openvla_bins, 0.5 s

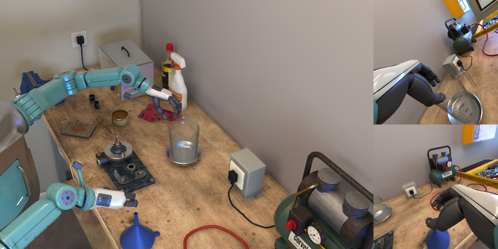R -195 215 1412, 20 7 98, 95 23 -21, 35, tips 16 24 123, 21 72 124, 4 76 125. L -64 -36 1810, 33 86 40, -91 17 38, 29, tips 15 -25 124, 22 -69 125, 4 -69 125. Camera 1269, 2 -80 -60

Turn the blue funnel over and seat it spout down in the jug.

149 150 164 194 136 106 117 128 128 128 128 128 128 128 128 128 116 113 82 79 99 167 78 128 128 128 128 128 128 128 128 128
